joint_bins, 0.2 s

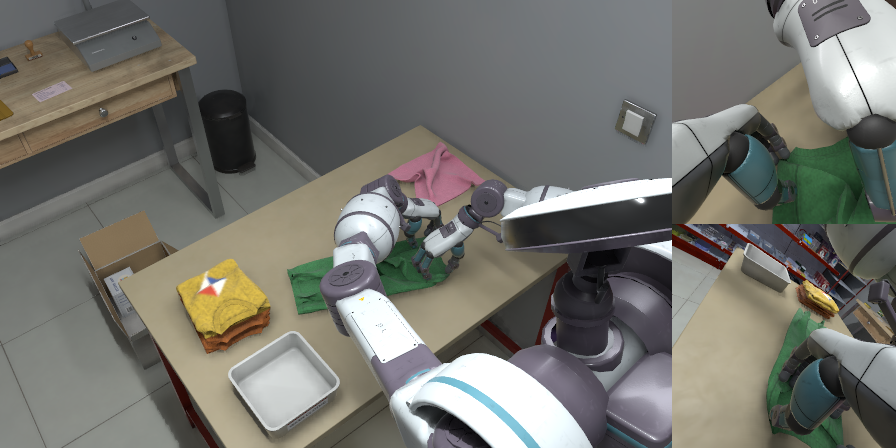R joints 24 53 -21 104 79 -61 -47, 575 -321 36, 5 1 -100, 45 89 3, 39, tips 21 28 153, 30 88 154, 6 88 155. L joints 79 -13 -88 38 104 -51 -60, 689 -377 31, -1 -5 -100, 13 99 -5, 36, tips 21 -30 153, 30 -86 155, 6 -86 154. Torso joints 538. Base. Camera -140 536 1307, 57 -42 -70, -63 -77 -5

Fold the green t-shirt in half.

127 127 127 125 128 130 125 83 128 128 128 128 128 128 128 128 128 126 126 128 124 127 128 126 77 128 128 128 128 128 128 128 128 128 128 128 128 128
